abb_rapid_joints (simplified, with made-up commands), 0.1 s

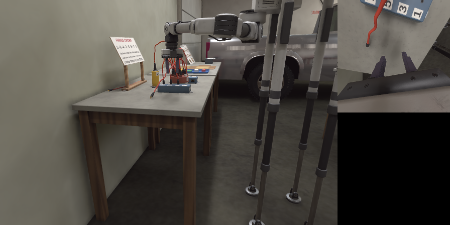R joints -75 92 87 118 -93 -93 19, 653 120 951, -1 2 -100, -88 -47 0, 44. Torso joints 663. Base. Camera 350 1302 1102, 26 -92 -31, -97 -26 -3
MoveAbsJ [-74.5,92.5,86.7,117.9,-93.2,-93.1,18.7], v10, fine, tool0;
g_MoveTo 44.4;
Set_torso [662.8];
Set_base [0.0,0.0,0.0];

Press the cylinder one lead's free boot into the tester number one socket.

MoveAbsJ [-72.3,91.7,90.2,109.2,-88.5,-91.8,44.1], v400, fine, tool0;
Set_base [0.1,0.1,0.0];
